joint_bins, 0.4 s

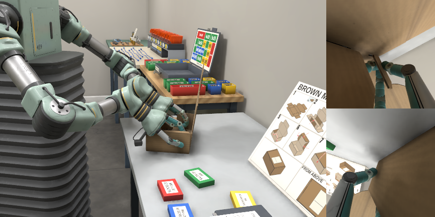R joints 46 25 -73 99 25 -82 10, 610 -78 41, 79 8 -60, -4 100 8, 16, tips 0 -17 147, 13 8 147, -14 9 147. L joints 48 31 -78 101 24 -86 16, 607 138 35, 81 4 -58, -4 100 1, 0, tips 0 10 145, 6 -4 146, -4 -5 146. Torso joints 362. Base. Camera 703 -1127 478, -14 95 -29, 99 15 2

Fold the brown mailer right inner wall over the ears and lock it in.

128 128 128 129 129 127 128 26 128 128 128 128 128 128 128 128 128 132 128 130 127 151 126 120 60 128 128 128 128 128 128 128 128 128 128 128 128 128
